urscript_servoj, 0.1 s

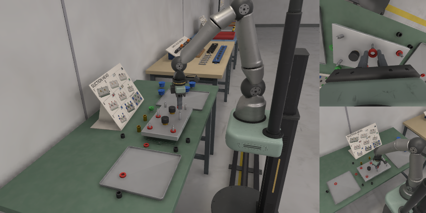R joints -15 8 3 129 -1 43 -4, 387 115 144, 0 0 -100, -40 92 0, 27. Torso joints 522. Base. Camera 60 1218 700, 33 -84 -44, -94 -35 -5
servoj([-0.2673, 0.1435, 0.0589, 2.2444, -0.0159, 0.7535, -0.0717])
rq_move(193)
set_torso([0.522])
set_base([0.000, 0.000, 0.0000])

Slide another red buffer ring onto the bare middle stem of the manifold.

servoj([-0.2677, 0.1690, 0.0588, 2.2578, -0.0189, 0.7151, -0.0690])
rq_move(255)
set_base([0.000, 0.000, 0.0004])
